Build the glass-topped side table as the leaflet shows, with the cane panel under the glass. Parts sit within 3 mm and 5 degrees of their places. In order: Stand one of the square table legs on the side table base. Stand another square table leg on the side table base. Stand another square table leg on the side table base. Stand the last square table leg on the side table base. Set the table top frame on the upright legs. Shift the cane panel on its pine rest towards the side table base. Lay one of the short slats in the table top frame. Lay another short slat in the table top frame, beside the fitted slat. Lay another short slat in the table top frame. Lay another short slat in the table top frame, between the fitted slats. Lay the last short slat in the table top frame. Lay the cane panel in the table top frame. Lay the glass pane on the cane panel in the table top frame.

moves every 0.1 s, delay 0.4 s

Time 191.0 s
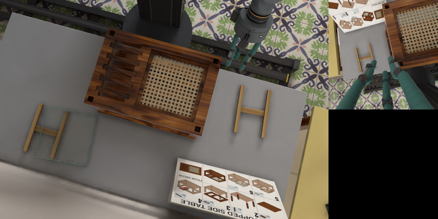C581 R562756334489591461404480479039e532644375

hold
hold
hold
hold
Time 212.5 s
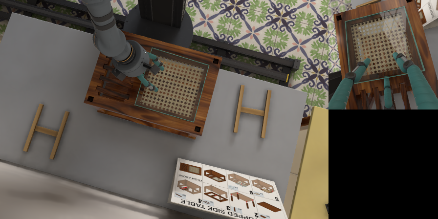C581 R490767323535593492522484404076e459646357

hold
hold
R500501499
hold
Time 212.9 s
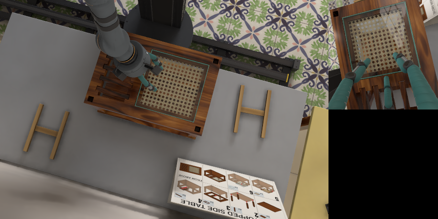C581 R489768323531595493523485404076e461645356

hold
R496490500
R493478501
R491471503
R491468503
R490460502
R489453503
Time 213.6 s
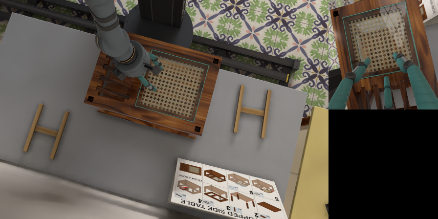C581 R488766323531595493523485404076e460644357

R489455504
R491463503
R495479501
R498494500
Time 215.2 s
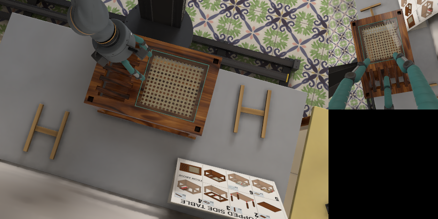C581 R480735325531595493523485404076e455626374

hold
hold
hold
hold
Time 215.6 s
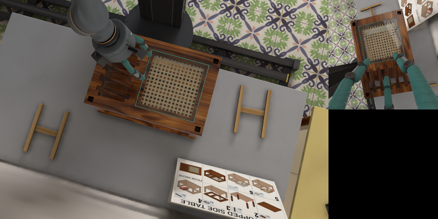C581 R480735325531595493523485404076e455626374

hold
hold
hold
hold
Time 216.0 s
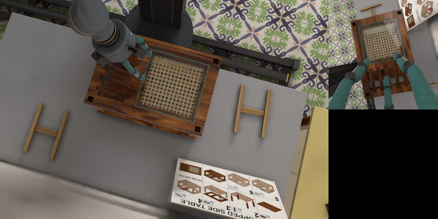C581 R480735325531595493523485404076e455626374

done
